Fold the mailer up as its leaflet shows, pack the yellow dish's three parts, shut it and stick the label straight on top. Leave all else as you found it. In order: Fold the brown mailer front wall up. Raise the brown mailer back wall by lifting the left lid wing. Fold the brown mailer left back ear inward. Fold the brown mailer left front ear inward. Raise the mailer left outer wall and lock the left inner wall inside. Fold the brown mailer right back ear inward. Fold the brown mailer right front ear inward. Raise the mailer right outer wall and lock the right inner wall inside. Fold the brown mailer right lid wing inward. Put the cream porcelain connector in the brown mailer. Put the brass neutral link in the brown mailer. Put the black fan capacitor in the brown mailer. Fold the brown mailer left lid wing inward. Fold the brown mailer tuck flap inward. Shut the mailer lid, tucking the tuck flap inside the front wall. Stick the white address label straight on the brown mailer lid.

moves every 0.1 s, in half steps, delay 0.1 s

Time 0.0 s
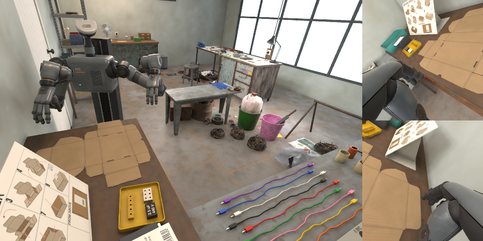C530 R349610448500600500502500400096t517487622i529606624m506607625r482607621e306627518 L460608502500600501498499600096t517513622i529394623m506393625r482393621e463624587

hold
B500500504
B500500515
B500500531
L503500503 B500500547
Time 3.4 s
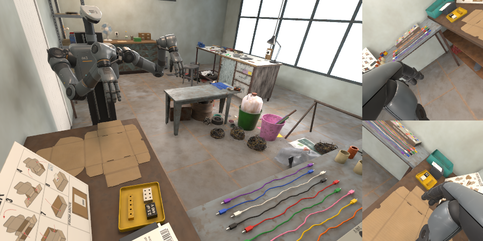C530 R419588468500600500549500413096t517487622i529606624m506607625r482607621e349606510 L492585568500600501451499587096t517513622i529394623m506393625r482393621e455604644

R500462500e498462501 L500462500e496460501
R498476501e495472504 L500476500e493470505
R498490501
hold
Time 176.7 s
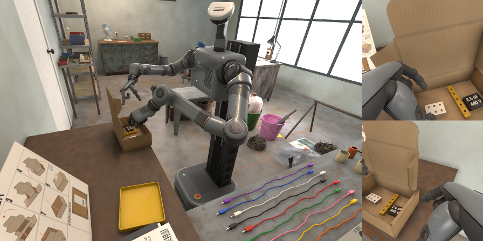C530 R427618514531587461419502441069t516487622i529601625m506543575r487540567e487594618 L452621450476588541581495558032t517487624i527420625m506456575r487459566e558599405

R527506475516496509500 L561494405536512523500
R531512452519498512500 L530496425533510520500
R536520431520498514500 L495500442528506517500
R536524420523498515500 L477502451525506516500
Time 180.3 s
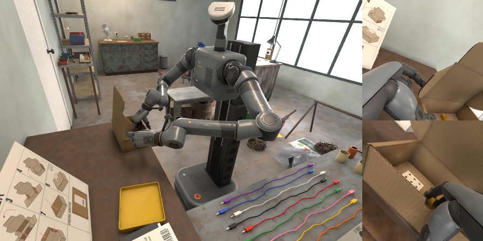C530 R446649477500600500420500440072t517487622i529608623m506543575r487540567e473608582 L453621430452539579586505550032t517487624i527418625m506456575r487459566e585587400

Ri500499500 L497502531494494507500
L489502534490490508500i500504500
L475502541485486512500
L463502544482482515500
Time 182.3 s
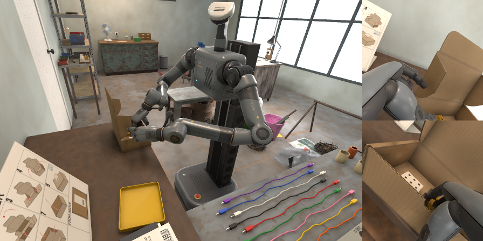C530 R445649477500600500420500440071t517487622i529605624m506543575r487540567e473609582 L452621436447540575583511554032t517486624i527420625m506456575r487459566e588608414

Le500492496
hold
hold
hold
R493494503506496493500 L513478478499500496500t500496500i500504500
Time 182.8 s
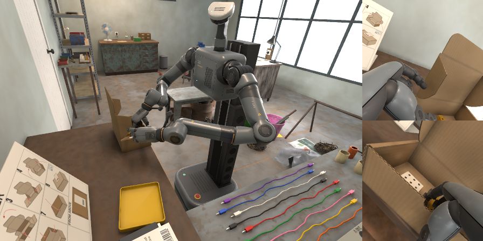C530 R446649477500600500420500440071t517487622i529605624m506543575r487540567e473608582 L452621435447539575584510554031t517487624i526421625m506456575r487459566e588603410

R487470505502494493500 L524450461495500493500t500495500i500505500
R489452511485496488500 L510428471487500488500i499506500
R496444518465498485500 L492416490480498480500t500496500
R498448529453502481500 L480408503476496475500i500504499
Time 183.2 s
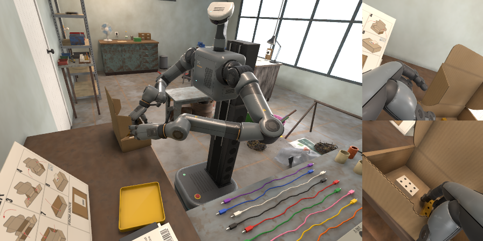C530 R444643477505600496422501437069t517487622i529601625m506543575r487540567e472606585 L455612429449545573584507554025t517482624i526425625m506456575r487459566e591595405

R501454536449506478500 L475408507476494475500t500492499i499509498m500500498r500500498
R502458540450506474500 L474412503474494476500t500501500i500501500m500499500r500500501
R502462544451506471500 L475414503474496476500t500501500i500497500m500500501
R496474553453508466500 L471416509475496473500i500495501m500500501
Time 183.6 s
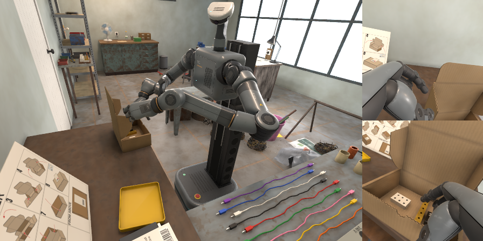C530 R445632484520590461420492441069t517487622i529601625m506543575r487540567e481605603 L450593429457567561583502556016t517477623i525432624m506456574r487459565e579586398

R492486559457508465500 L465422515475494473500
R487498558461506465500 L455442529476496477500
R484506555464506466500 L448462538480496480500
R484514544471506473500e494438536 L445476546480496482500
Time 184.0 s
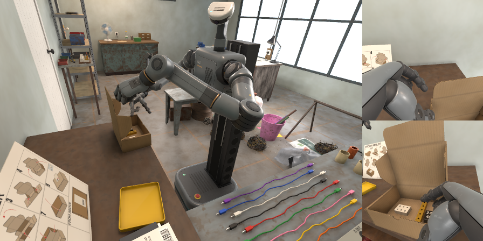C530 R444628494537565434415495447069t517487622i529601625m506543575r487540567e490597618 L443578432470583546580496559021t517480623i526427625m506456575r487459567e557573394

R488522532480504482500e492460520 L439486555480498482500
R494528519489502489500e500492504 L435494560482498481500
R498528507e503510497 L432496564483496483500
R501526502499500498500e504514494 L432496564481496484500
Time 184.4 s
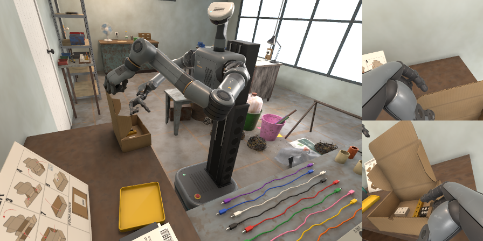C530 R441631501544548424413500450069t517487622i529601625m506543575r487540567e490589623 L431575442482593533578493562021t517480623i526427625m506456575r487459567e533566401

R502524499e504516492 L434496563481496484500
R502520499e502510495 L450496549487498488500
Ri500505498 L477500524493500494500
Ri500506498 L494502502
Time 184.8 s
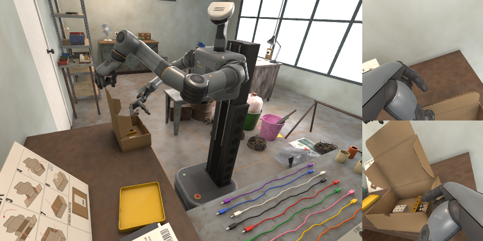C530 R441635501543547423413498450069t517487622i529601625m506543575r487540567e491592622 L417574454493598521576491565021t517480623i526427625m506456575r487459567e513558416

hold
Ri500505498
Lt500498500i500502500
L501516497499500503500t500494500i499506500
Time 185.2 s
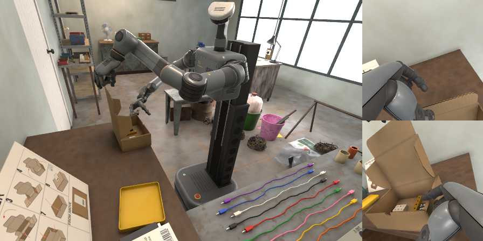C530 R442635501543547423413498450071t517487622i529605624m506543575r487540567e491592622 L417574454494598520576491565021t517480623i526427625m506456575r487459567e512558416

L506534493498498505500
Ri500504498 L507544491i500506500
L504546494499500503500t500496500i499506500
L499534498i500506500
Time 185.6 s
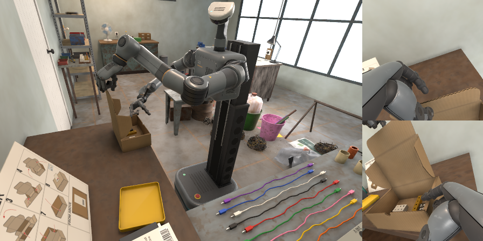C530 R441635501543547423413498450071t517487622i529605624m506543575r487540567e491592622 L418579453491598519575494566013t517474623i525434625m506456575r487459567e515561414

Lt500496500i499506500
Lt500496500i499506500
Lt500496500i499506500
Ri500505498 Lt500496500i499507499
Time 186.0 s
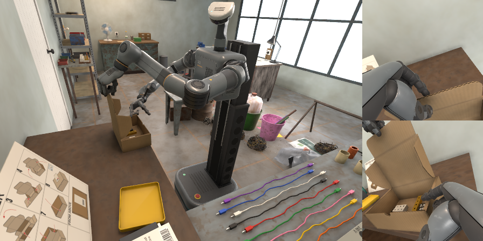C530 R441635501543547423413498450071t517487622i529604624m506543575r487540567e491592622 L419583453491598518575495565005t517470624i525441625m506456575r487459567e516564413

Lt500496500i499507499
L498502501t500496500
Lt500495500
Lt500495500i500500501
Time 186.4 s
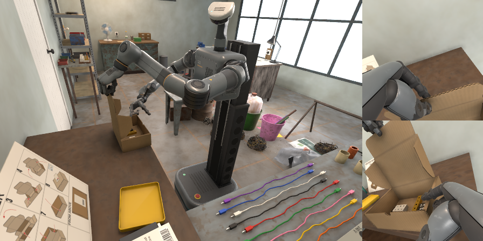C530 R442635501543547423413498450071t517487622i529605624m506543575r487540567e491592622 L419583453491598518575495565000t517465624i524449625m506456575r487459567e516564413

Lt500496498i499504498r500500499
L508504505495500510500t501492497i499512495m500500497r500500497
L526506514486500525500t502487495i499517492
L534508517478500538500t502484495i499512494m500500497r500500497
